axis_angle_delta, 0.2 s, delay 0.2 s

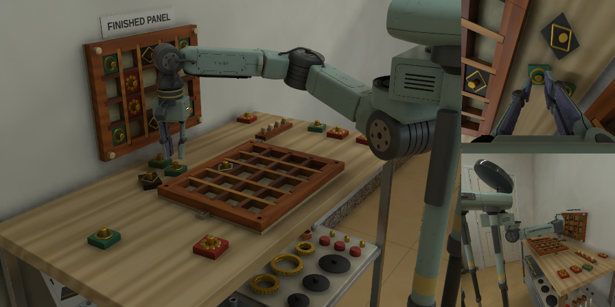R 771 128 64, 1 0 -100, 92 38 0, 23. Base. Camera -95 995 548, 57 -73 -38, -79 -61 -3

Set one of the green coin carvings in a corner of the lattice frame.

position: 0.0 0.0 -2.2; rotation: 0.29 0.40 -0.87 1.1
base: 0.0 0.0 0.0
